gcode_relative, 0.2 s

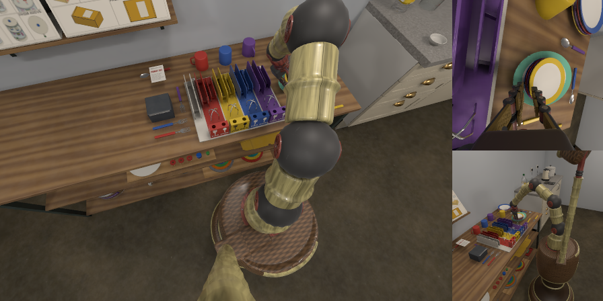R 551 -443 80, 5 -50 -87, 7 -86 50, 18. Base. Camera 30 162 837, 36 -17 -92, -44 -90 0

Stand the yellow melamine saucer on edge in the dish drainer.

G91 G1 X2.6 Y-7.9 Z-9.4 A-0.4 B0.2 C0.0 S17.7
